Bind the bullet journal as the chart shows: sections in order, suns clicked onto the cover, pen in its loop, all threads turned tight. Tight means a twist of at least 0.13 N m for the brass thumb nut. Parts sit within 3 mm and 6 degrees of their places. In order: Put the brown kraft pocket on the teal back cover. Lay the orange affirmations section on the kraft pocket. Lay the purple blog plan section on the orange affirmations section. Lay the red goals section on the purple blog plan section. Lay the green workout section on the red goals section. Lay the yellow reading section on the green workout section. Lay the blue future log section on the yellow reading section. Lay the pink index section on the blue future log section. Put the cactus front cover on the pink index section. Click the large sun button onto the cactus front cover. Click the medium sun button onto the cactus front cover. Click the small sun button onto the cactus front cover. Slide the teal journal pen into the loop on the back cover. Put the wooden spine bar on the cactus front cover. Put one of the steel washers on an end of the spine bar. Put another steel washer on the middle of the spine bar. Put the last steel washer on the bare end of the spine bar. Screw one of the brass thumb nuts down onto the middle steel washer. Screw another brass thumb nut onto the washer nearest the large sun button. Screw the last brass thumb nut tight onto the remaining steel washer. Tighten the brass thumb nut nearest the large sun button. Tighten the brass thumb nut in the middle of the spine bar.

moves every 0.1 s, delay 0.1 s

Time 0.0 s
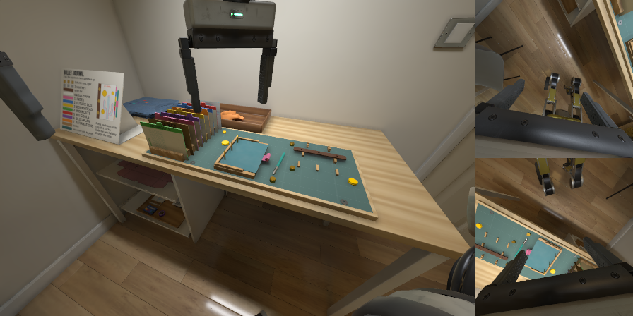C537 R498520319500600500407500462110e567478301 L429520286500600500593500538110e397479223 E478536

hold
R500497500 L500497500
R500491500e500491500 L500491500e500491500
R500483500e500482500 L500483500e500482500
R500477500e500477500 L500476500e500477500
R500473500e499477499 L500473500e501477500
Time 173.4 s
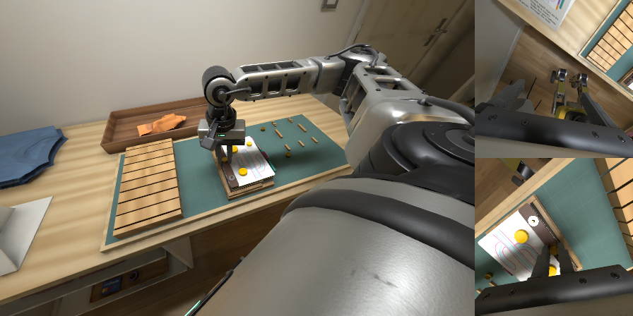C548 R491586328500600500401500511017e562529340 L411515238500600500575500566110e400486171 E459548

R500500500500561500500
R500500500499561500500
R500500500499560500500
R500500500500561500500e499499500
R500500500500561499500
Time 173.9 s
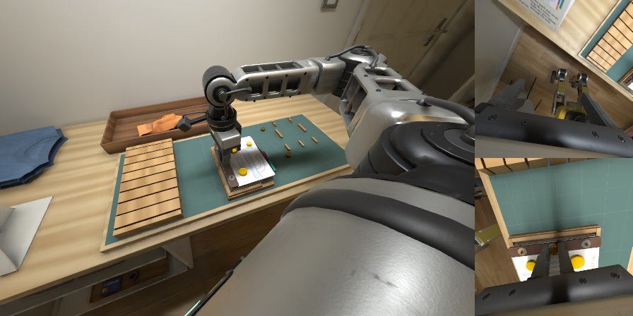C548 R491586328499600500467500594017e563530340 L411515238500600500575500566110e400486171 E459548

R500500500499560499500
R500500500499560500500
R500500500500561500500e499500500
R500500500500561500500
R500500500500561500500
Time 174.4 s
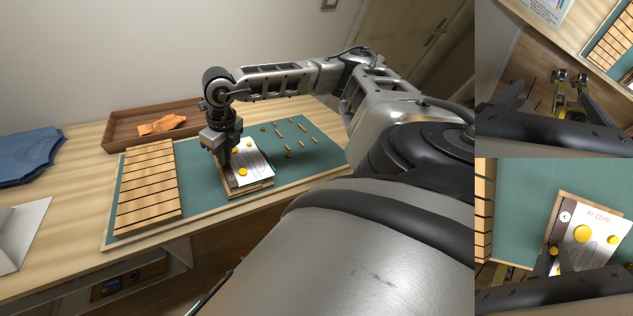C548 R491586328500600500570500571017e562530340 L411515238500600500575500566110e400486171 E459548

R500500500500561500500e499500500
R500500500500561500500
R500500500500560500500
R500500500500560500500e499500500
R500500500500561500500
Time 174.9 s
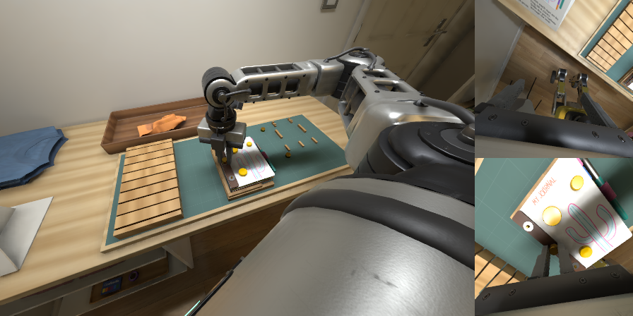C548 R491586328500600501595500468017e562531340 L411516238500600500575500566110e400486171 E459548

R500500500500561500500
R500500500499547500500
R500500500500524500500
R500500500500507500500
hold
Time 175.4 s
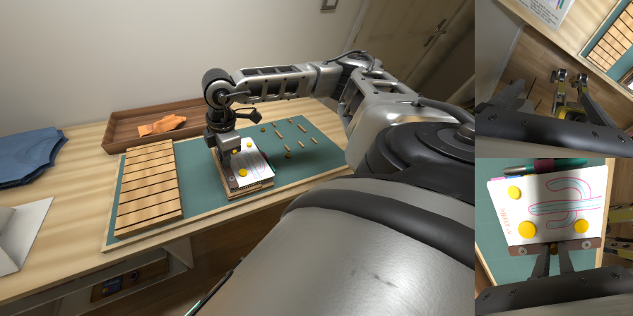C548 R491587328500600501545500411017e562532340 L411516238500600500575500566110e400486171 E459548

hold
R500500500500500500510
R500500500500500500509
hold
hold
R501492501500498500500
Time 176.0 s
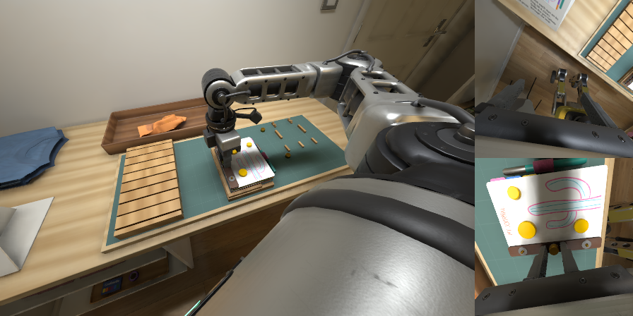C548 R491587328500600501545500411026e562532340 L411516238500600500575500566110e400486171 E459548

R503479505500493500500e505488500
R508477512500482500500
R515487522500467500500
R519497529499457500503
R522500533500453500500
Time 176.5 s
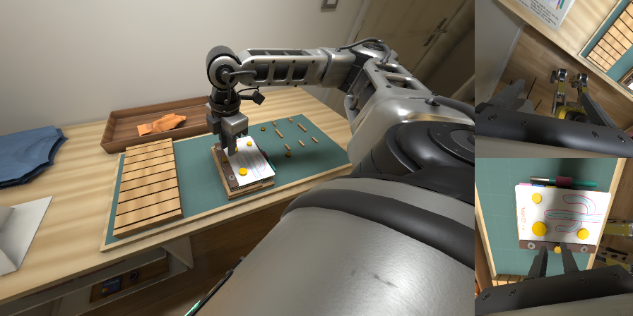C548 R494578332500600501562500421026e567527339 L411515238500600500575500566110e400486172 E459548

R522501533500451500500
R522500533501450500500
R522500533501450500500
R522500533501450500500
R522500533500450500500
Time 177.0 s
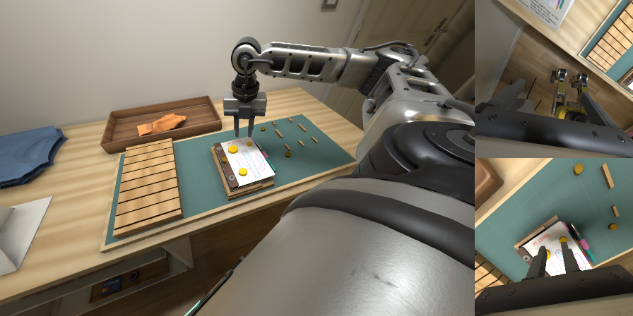C548 R506578351500600500600500507029e577528334 L411515238500600500575500566110e400486171 E459548

R522500534500450500500
R522500534501450500500
R522500533501450500500e504497499
R521500532501450500500e501497500
R521500532501451500500e499499501
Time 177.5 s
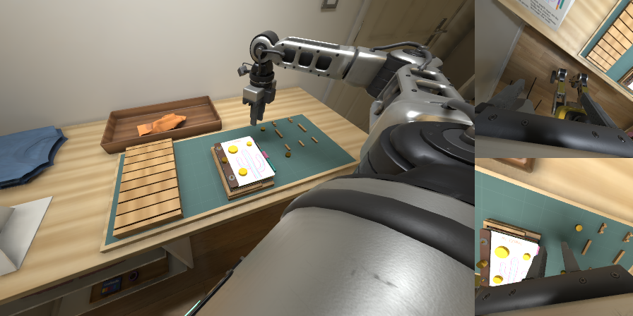C548 R517578367500600500562500578029e580528332 L411515238500600500575500566110e400486171 E459548

R518506527501458500500e498501501
R513515520501470500500e498502502
R507524512500482500500
R503529505500492499500
R501525501
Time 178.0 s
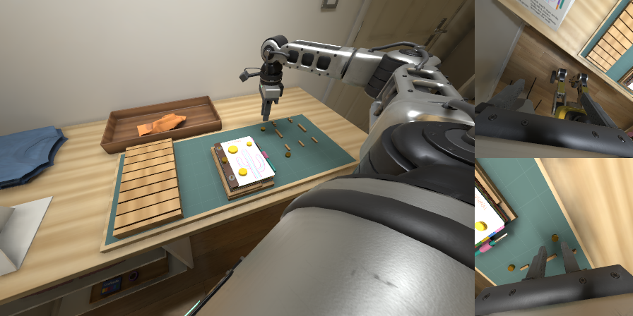C548 R526584382500600500493500600029e579528333 L411515238500600500575500566110e400486171 E459548

R501515500501500500500
R500506500
hold
hold
hold
